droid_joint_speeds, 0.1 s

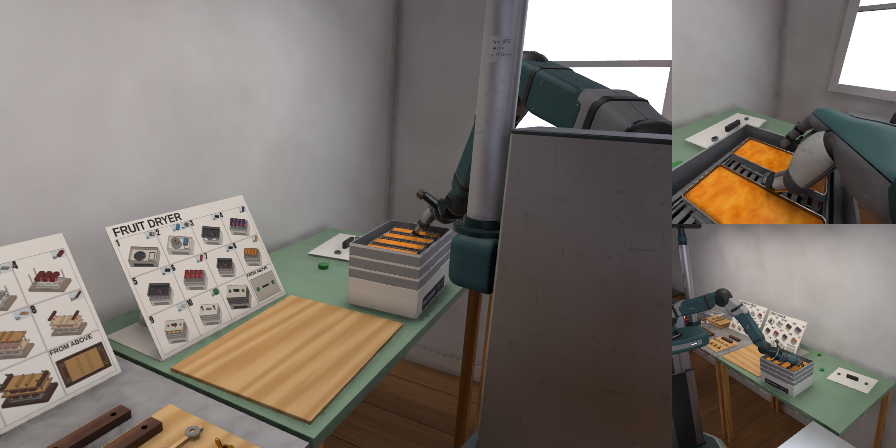R joints -53 64 86 -29 46, 467 607 167, -6 64 -77, 94 30 18, 30, tips 16 17 124, 16 77 126, 6 45 63. Torso joints 832. Base. Camera -724 -117 548, 73 63 -26, 66 -75 2

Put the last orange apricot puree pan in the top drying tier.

[0.00, 0.00, 0.00, 0.00, 0.00, 0.61, 0.000, 0.000, 0.000, 0.000, 0.000, 0.000, 0.000, 0.000, 0.015, 0.000, 0.000, 0.000, 0.00]
